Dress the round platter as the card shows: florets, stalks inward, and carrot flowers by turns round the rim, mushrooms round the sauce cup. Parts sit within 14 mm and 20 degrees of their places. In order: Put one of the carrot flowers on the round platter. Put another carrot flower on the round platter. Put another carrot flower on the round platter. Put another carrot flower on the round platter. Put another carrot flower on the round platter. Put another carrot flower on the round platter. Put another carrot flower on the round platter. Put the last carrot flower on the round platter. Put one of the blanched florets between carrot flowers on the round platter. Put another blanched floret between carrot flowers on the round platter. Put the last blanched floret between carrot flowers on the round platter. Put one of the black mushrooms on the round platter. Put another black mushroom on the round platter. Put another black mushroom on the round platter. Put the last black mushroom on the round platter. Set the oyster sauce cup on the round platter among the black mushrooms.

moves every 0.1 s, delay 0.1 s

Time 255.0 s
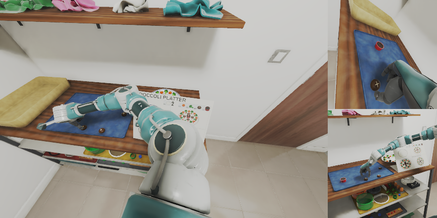C548 R363649348500600500437500578031t515515624i515579625m506543574r490541566l479539559e461583338 E424548

R501512499
R501516499e498503496
R501515499
R501512499
R502510499
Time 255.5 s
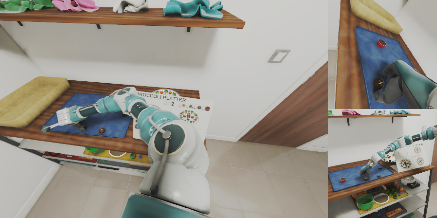C548 R363657348501600500437501578033t515513624i515580625m506543574r490541566l479539559e460586336 E424548

R501505499
hold
hold
Rt500506500i500494500
Rt500512500i500489500
Rt501512500i501488500
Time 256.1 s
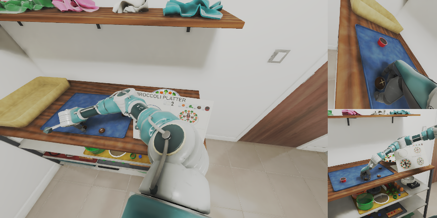C548 R363658348500600500437500578031t514515624i515578625m506543574r490541566l479539559e459586336 E424548

Rt501508500i501496500
Rt501503499i501496499
Rt501507498i501491498m500500497r500500497l500501498
Rt501509498i501488498l501500497
Ri501490498m500500497l501501497
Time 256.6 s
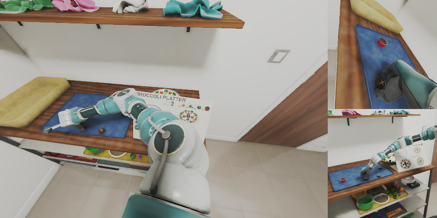C548 R363658348500600500437500578020t515522624i515571625m506543572r490541564l479539558e459586336 E424548

Rt501510499i501489498m500500497r500500497l501501498
R502501498500500500500t501511498m500500497l501500498
R502499498i501489498m500500497r500500497l500500498
R502494498
R502485499m500500497r499500497l500500498
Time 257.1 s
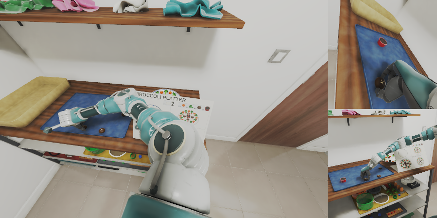C548 R363658348500600500437500578018t515523624i515570625m506543568r491540560l479540555e460586336 E424548

R502475500
R508468505500502500500m500500497r500501497l500501498
R516463512500505500500
R528460522500508500500
R539458530500511500500m500501499r499501499l500501499
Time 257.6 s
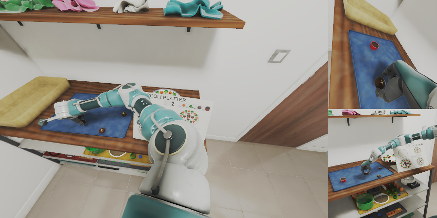C548 R368643352500600500441500581018t515523624i515570625m506543564r490541557l479541552e464581341 E424548

R548459538500514500500e538477523
R554461543500516500500
R558465545499517500500m500501499r500501499
R559471544499518499500
R558479543500518499500
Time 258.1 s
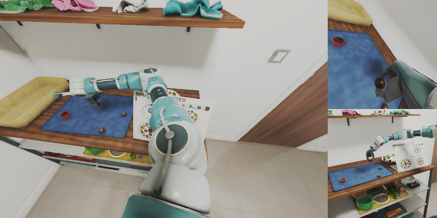C548 R394623373499600500464500593019t515523624i515570625m506545563r490542556l478542551e485570352 E424548

R558488540500517499500
R558495539500517500500
R557498536500517500500
R557499534500517500500
R557499531500517500500
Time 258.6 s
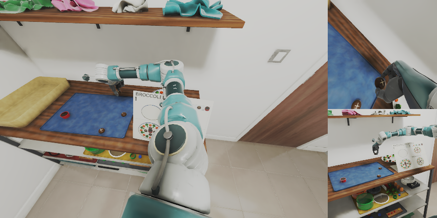C548 R423619394500600500495500600019t515523624i515570625m506545563r490543556l478542551e506564355 E424548

R556499528500518500500
R556499525500518499500t500511498i501489497r500501500
R555499522500517499500
R555499519500517500500
R554500516500517500500
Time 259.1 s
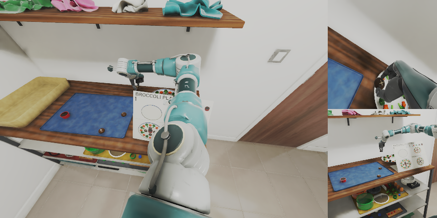C548 R455619410500600500529500596018t514524624i515568625m506545563r490543556l478542551e524556352 E424548

R554502514500517500500
R554506512500517500500e519493495
R554512509500517499500
R553518507500517500500
R553524506500517500500
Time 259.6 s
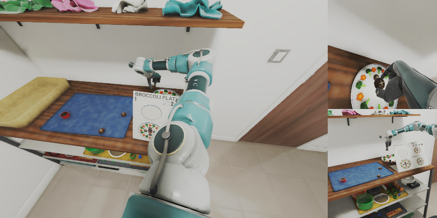C548 R479623416500600500555500584017t514524624i515568625m506545563r490543556l478542551e533552350 E424548

R551528505501517500500
R549531503501516499500
R542532502500514499500
R534533501500511500500
R523533500500508500500
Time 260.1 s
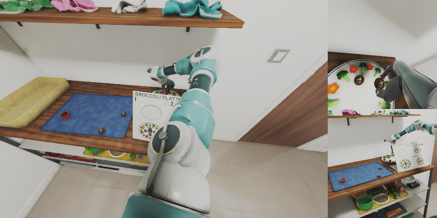C548 R506641419500600500577500564017t514524624i515568625m506545563r490543556l478542551e536550348 E424548

R513531500
R506527499500502500500
R502524499
R500518499
R499512499
